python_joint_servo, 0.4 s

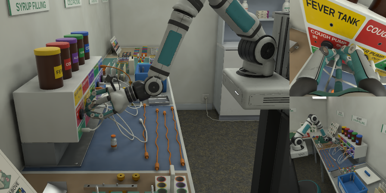R joints -22 39 116 21 -47 117, 722 199 981, 94 10 -33, -11 -82 -56, 12, tips 0 -11 145, 13 -5 142, 9 9 145, -8 17 144, -15 -8 144. Torso joints 697. Base. Camera 495 1192 1375, 2 -94 -33, -100 -2 -2
arm.servo_j([-0.388, 0.679, 2.025, 0.370, -0.822, 2.049])
arm.gripper.move(0.012)
arm.move_thumb(0.000, -0.011, 0.145)
arm.move_index(0.013, -0.005, 0.142)
arm.move_middle(0.009, 0.009, 0.145)
arm.move_ring(-0.008, 0.017, 0.144)
arm.move_little(-0.015, -0.008, 0.144)
torso.move(0.697)
base.move(0.000, 0.000, 0.000)

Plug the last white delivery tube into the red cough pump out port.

arm.servo_j([-0.392, 0.678, 2.037, 0.373, -0.828, 2.051])
arm.gripper.move(0.030)
arm.move_thumb(0.000, -0.021, 0.146)
arm.move_index(0.021, -0.007, 0.145)
arm.move_middle(0.012, 0.017, 0.146)
arm.move_ring(-0.014, 0.020, 0.147)
arm.move_little(-0.021, -0.007, 0.146)
base.move(-0.001, 0.000, 0.000)
